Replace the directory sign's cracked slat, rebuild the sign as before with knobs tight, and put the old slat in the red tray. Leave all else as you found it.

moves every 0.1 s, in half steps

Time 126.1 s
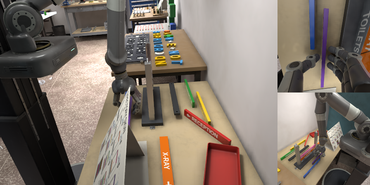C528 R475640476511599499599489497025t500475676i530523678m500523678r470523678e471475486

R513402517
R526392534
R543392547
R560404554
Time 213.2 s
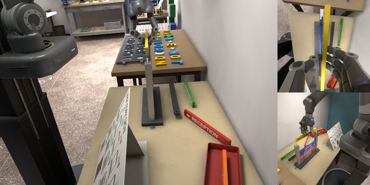C528 R502564496513599503599487496006t500485674i530514677m500514677r470514677e419431474

R498528498
hold
hold
hold
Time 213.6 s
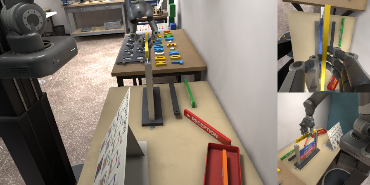C528 R502566496513599503599488496006t500485674i530514677m500514677r470514677e421432475

R502506498
R502512498502500502500
R500516500
R500514500
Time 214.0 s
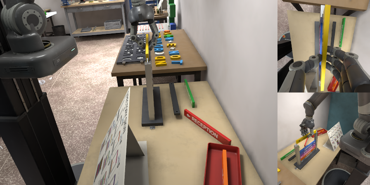C528 R502569496512599504599489496006t500485674i530514677m500514677r470514677e423433476

R500510496
R500506494
R500504496498500500500
R500504500496500500500
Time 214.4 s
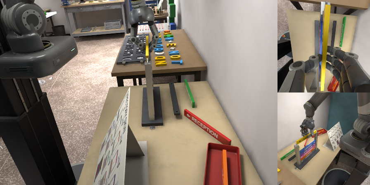C528 R502570495512599503599489496006t500485674i530514677m500514677r470514677e424434477

R500510502496500500500
R500514502496500498500
R500510500496500498500
R498502500
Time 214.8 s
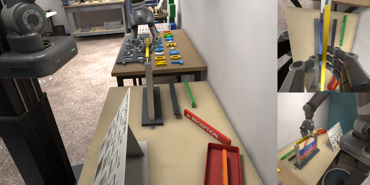C528 R502572495512599500599488496006t500485674i530514677m500514677r470514677e425435480

hold
hold
R500536500
R500574500
